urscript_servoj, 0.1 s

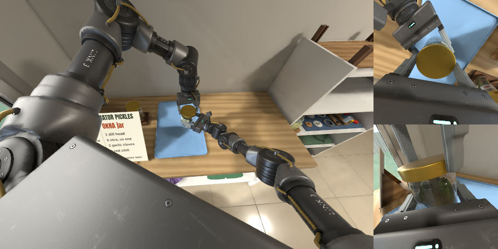R joints 55 -9 -108 41 22 31 -109, 555 244 140, 11 99 -5, 99 -11 1, 82. L joints 108 23 -132 97 -54 12 -161, 554 233 204, 1 0 -100, -61 80 -1, 89. Torso joints 884. Base. Head 26 53. Camera 117 32 721, 54 26 -80, 43 -90 0
servoj([0.9567, -0.1528, -1.8833, 0.7089, 0.3824, 0.5450, -1.8994]) # right
rq_move(66) # right
servoj([1.8904, 0.4046, -2.2954, 1.6846, -0.9432, 0.2156, -2.8166]) # left
rq_move(49) # left
set_torso([0.884])
set_base([0.000, 0.000, 0.0000])
set_head([0.4492, 0.9335])

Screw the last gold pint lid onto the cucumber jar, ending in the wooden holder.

servoj([0.9656, -0.1889, -1.8787, 0.5936, 0.3485, 0.7184, -1.8759]) # right
rq_move(94) # right
servoj([1.8966, 0.3977, -2.3025, 1.6893, -0.9409, 0.2267, -2.8742]) # left
rq_move(80) # left
